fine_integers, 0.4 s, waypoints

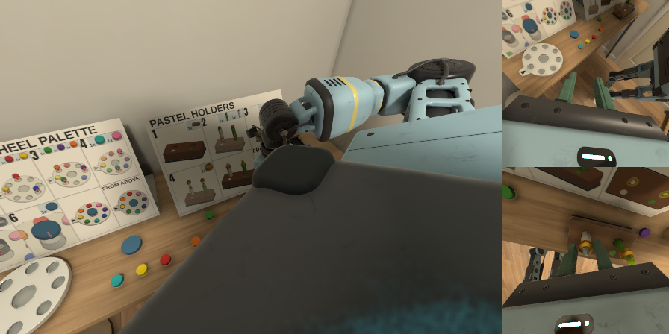R 284 -390 109, 0 0 -100, -2 -100 0, 31. L 412 296 249, 7 -77 -63, -99 -10 2, 34. Base. Head -54 46. Camera 121 -66 546, 41 -57 -72, -81 -58 0
28352,-39000,10917,-31410,317,22,3140,41214,29630,24864,17977,-16032,8300,3363,0,0,0,-9496,7998

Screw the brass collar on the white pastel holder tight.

28367,-39017,10946,-31415,65,12,40,41203,29603,24844,17977,-16032,8299,3363,-6,-6,-1,-9488,7997
